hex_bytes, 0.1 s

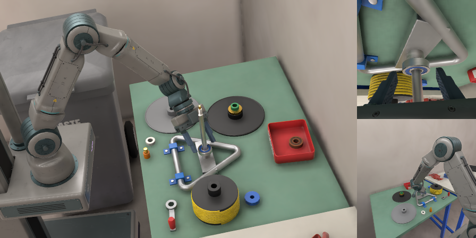R -75 1311 1287, 38 74 -56, 83 0 56, 63. Camera 1379, -8 68 73, 99 12 0

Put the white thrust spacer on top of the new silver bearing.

8447B570C8108038188C6
